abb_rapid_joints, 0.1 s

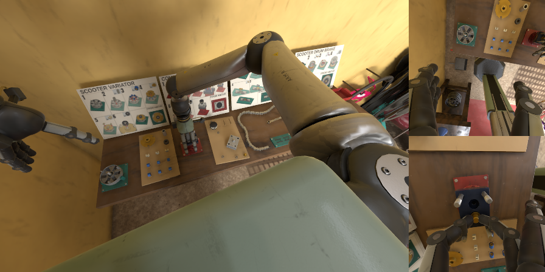R joints 94 19 -117 90 -66 8 -12, 515 -98 117, -8 0 -100, -99 12 8, 7, tips 0 -15 144, 23 87 142, 0 10 146, -23 89 140. L joints 152 45 -130 126 -74 37 -109, 415 250 421, 0 0 -100, 0 -100 0, 126, tips 0 76 145, 23 -74 147, 0 -74 147, -23 -74 147. Torso joints 865. Base. Head -23 57. Camera 120 -26 738, 50 -21 -84, -39 -92 0
T_ROB_R: MoveAbsJ [93.9,19.1,-117.0,90.3,-65.5,7.7,-11.9], vmax, fine, tool0;
T_ROB_R: g_MoveTo 6.5;
T_ROB_R: Set_thumb [0.0,-14.6,144.3];
T_ROB_R: Set_index [23.0,86.6,141.5];
T_ROB_R: Set_middle [0.0,9.6,146.0];
T_ROB_R: Set_ring [-23.0,88.6,140.3];
T_ROB_L: MoveAbsJ [152.2,45.3,-130.3,126.2,-73.5,37.5,-108.8], vmax, fine, tool0;
T_ROB_L: g_MoveTo 126.1;
T_ROB_L: Set_thumb [0.0,75.7,144.9];
T_ROB_L: Set_index [23.0,-74.0,146.6];
T_ROB_L: Set_middle [0.0,-74.0,146.6];
T_ROB_L: Set_ring [-23.0,-74.0,146.6];
Set_torso [864.7];
Set_base [0.0,0.0,0.0];
Set_head [-22.9,56.9];

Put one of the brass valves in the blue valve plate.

T_ROB_R: MoveAbsJ [93.6,18.9,-117.1,90.1,-65.4,7.5,-12.0], vmax, fine, tool0;
T_ROB_R: g_MoveTo 0.0;
T_ROB_R: Set_thumb [0.0,-5.3,140.9];
T_ROB_R: Set_index [23.0,86.6,141.6];
T_ROB_R: Set_middle [0.0,-5.1,139.6];
T_ROB_R: Set_ring [-23.0,88.6,140.5];
Set_base [0.0,-0.1,0.0];
